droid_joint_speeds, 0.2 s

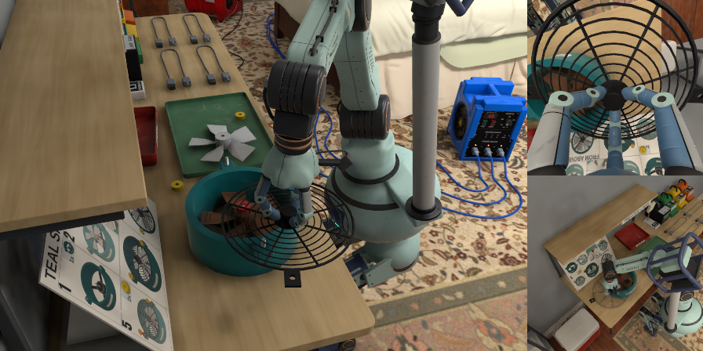R joints -56 12 78 -11 83 11, 311 380 186, 1 -1 -100, 70 72 0, 25, tips 0 -23 145, 16 9 144, -17 10 144. Torso joints 86. Base. Camera 529 974 772, -22 -75 -62, -96 27 1

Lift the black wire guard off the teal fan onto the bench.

[-0.50, 0.43, -0.50, -0.09, 0.16, 1.15, 0.93, 0.000, 0.000, 0.000, 0.000, 0.000, 0.000, 0.000, 0.000, 0.000, 0.000, 0.000, 0.000, 0.00]
